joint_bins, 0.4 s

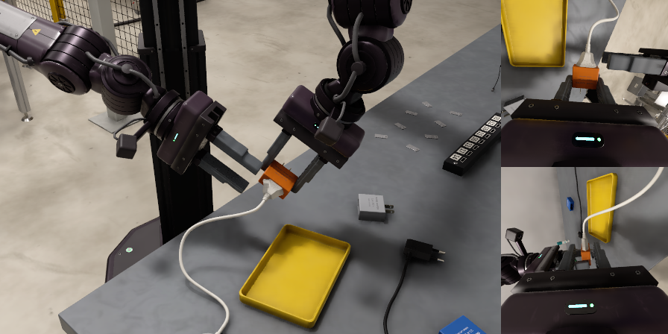R joints 59 32 -88 91 -12 -11 156, 566 88 117, 46 74 -49, -27 -41 -87, 34. L joints 92 32 -117 69 -57 38 102, 548 145 102, -19 -45 -87, -46 -74 48, 44. Torso joints 814. Camera 1149 2 531, -82 13 -56, 16 99 0

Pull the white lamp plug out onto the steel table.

123 107 130 101 131 133 121 0 128 128 128 128 128 128 128 80 128
